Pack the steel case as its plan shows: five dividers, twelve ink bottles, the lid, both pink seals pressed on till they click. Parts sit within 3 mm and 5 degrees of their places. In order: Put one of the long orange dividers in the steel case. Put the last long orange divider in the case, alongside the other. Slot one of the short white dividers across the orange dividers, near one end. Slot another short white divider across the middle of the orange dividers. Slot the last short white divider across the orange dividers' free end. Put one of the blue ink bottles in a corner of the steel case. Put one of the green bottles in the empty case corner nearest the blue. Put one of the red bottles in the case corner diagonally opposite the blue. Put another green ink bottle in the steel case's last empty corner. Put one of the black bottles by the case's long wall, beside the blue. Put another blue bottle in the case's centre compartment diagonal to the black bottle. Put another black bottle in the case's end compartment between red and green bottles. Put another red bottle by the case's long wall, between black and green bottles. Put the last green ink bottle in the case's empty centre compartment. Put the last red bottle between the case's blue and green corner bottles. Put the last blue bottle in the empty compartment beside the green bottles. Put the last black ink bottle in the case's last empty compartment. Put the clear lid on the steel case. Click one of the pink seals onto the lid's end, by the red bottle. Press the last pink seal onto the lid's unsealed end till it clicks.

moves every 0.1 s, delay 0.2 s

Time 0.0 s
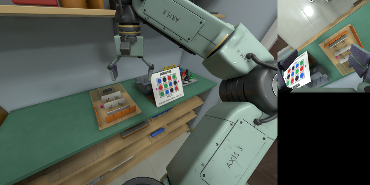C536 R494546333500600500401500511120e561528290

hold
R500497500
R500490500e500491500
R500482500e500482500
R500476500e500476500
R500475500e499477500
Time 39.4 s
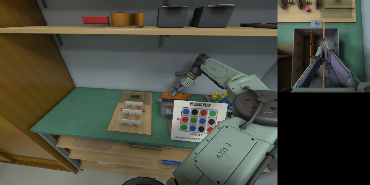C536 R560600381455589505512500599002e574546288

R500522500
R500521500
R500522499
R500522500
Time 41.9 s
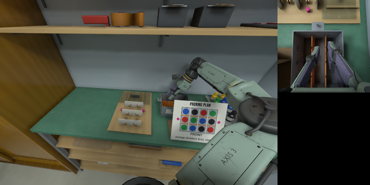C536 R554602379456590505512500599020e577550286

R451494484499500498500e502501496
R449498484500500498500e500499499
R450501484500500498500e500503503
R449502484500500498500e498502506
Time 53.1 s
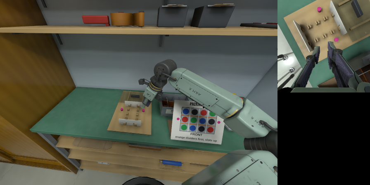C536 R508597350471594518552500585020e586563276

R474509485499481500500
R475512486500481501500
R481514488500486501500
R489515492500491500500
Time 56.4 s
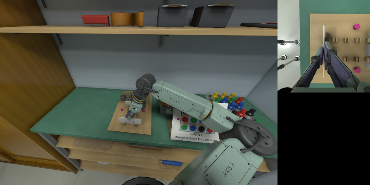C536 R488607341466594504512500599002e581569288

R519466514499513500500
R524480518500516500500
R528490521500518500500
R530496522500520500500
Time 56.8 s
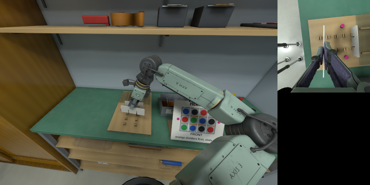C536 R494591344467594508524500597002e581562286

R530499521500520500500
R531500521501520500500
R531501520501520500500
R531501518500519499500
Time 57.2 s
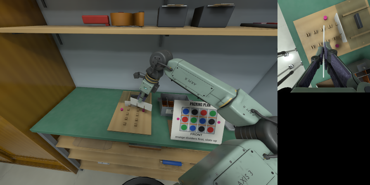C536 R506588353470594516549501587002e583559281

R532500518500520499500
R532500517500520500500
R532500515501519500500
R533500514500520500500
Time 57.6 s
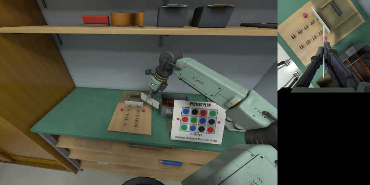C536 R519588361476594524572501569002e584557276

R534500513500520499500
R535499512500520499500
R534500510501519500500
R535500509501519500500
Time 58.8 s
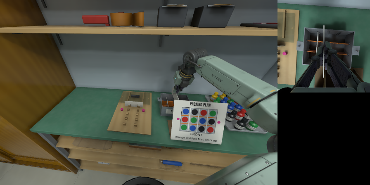C536 R561590374501594534600501494002e584550268

hold
R500500500
hold
hold
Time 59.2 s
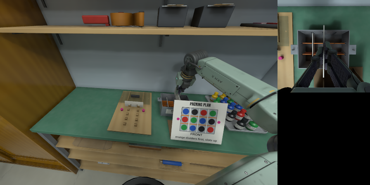C536 R564591375504594534599500488002e584550268

hold
R500505500
R500510500
R500517499
R499520499
R500523500
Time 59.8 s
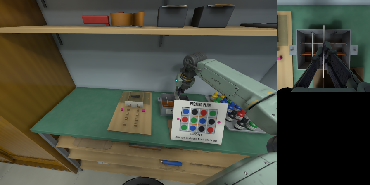C536 R564594375504594534599500488002e585551268

R500525500
R500525500
R500525500
R500523500
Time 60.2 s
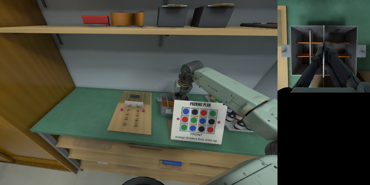C536 R564604375504594533599500488002e586555268

R500521500e504514499
R500515500e503511500
R500511500
hold
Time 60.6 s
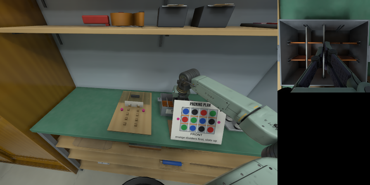C536 R564613375504594534599500489002e588560268

hold
R500501500
hold
R500501500500500500510
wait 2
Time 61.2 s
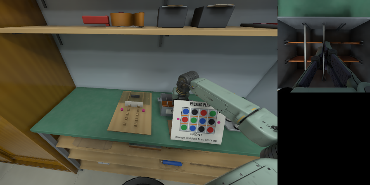C536 R564615375504594534599500488002e588562268

hold
hold
hold
hold
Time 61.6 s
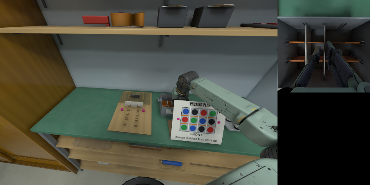C536 R564615375504594534599500489015e588562268

R501486500
R500471500500499500504
R494462500500496500500
R489463501500493500500
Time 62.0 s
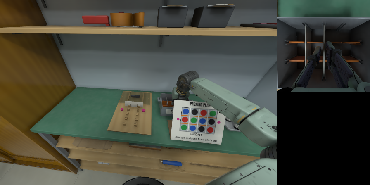C536 R564613375504594534599500489016e588561268

R482472502500488500500
R476483503500484500500
R471493503500481500500
R470498503500481501500
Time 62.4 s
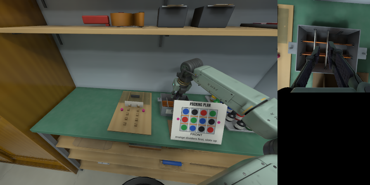C536 R560599375501594534600500499020e586555269

R469500502500480501500
R470500502500480500500
R470501502500480500500
R470501503500480500500
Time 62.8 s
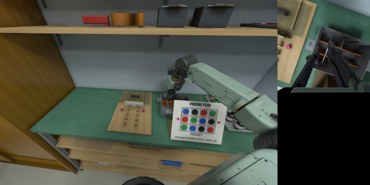C536 R547597376491594533596500526020e585557273

R470501502500480500500
R470501502500480500500
R470501502500480501500
R470502503500480501500
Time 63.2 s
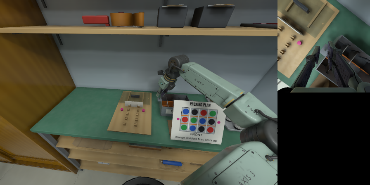C536 R534597377482594529584500554020e583560280

R470502503500480500500
R470502502500480500500
R471502502500481500500
R471503502500481500500
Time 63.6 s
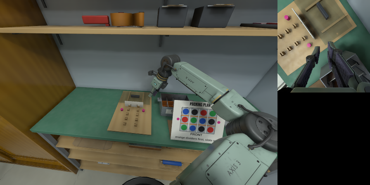C536 R520598378473594521562500578020e579563290

R470504502500480500500
R470505502500480500500
R471507502500481500500
R472509502500482501500
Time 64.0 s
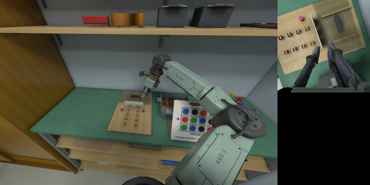C536 R509599379469594514540500592020e575565297

R479512501500486500500
R486512501500490500500
R494508500
R498503500
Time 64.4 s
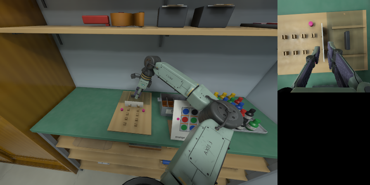C536 R498603380466594505516500599020e569568305

hold
hold
R496510501
R493520501
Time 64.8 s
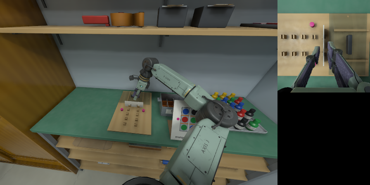C536 R496605380466594504512500599020e568569307

R493521500
R495515500
R496511500
R497508500
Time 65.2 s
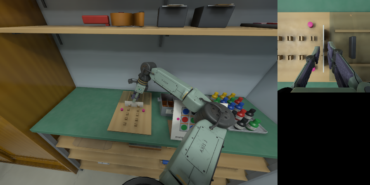C536 R494612380466594504512501599020e568572307

R498505500
hold
hold
R500500500500500500480
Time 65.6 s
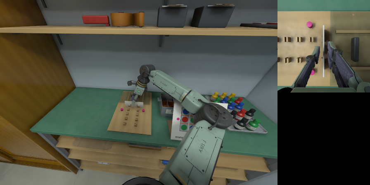C536 R493615380466594504512500599020e568574308

hold
hold
hold
hold
R500501500
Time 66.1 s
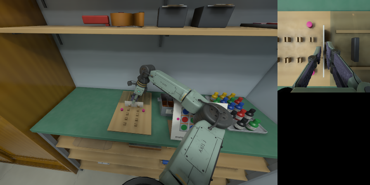C536 R493615380466594504512500599009e568574308

hold
hold
hold
hold
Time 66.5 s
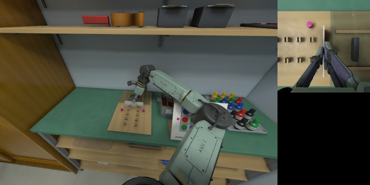C536 R493615380466594504512500599002e568574308

R500486500
R500470500
R503455500500502500500
R508449499500504500500
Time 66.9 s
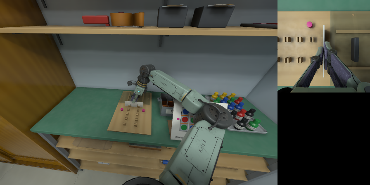C536 R493613380466594504512500599002e568573308

R515455499500508500500
R521467499500512500500
R529480499500516500500
R533490498500518500500
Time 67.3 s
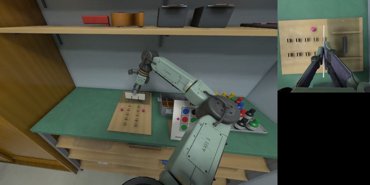C536 R496594380466594506518500598002e567563306

R536498497500519500500
R536500497500519500500
R536501497500520500500
R536500497500520500500
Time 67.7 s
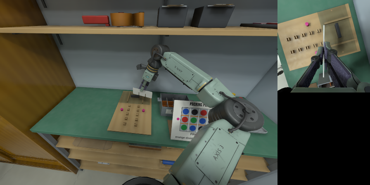C536 R509588379469594514542500591002e573559297

R537500497500520500500
R537500497500520500500
R536501497500519499500
R537501497500520499500
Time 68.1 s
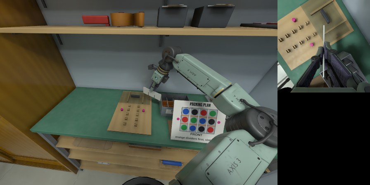C536 R525588378474594523566500575002e580558287

R537501497500520500500
R537501497500520500500
R536501497500519500500
R537500497500520500500
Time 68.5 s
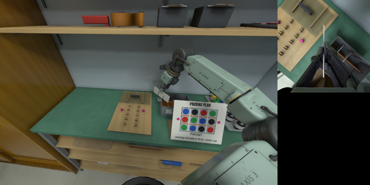C536 R540589376482594530585500553002e583556277

R536500497500520500500
R536501497500520499500
R535502497500519499500
R535503497500519500500
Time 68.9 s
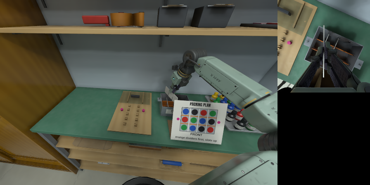C536 R557589375492594534597500523002e585554269

R531503498500517500500
R527503498500514500500
R519503498500510499500
R512504499500506500500
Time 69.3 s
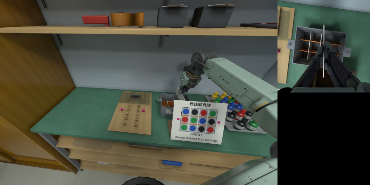C536 R570590374500594535600500499002e586553266

R505503500500503500500
R502501500
hold
hold
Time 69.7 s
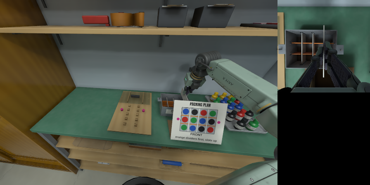C536 R576592373504594534599500489002e586552264

hold
R500505500
R500511500
R500517500
R500520500
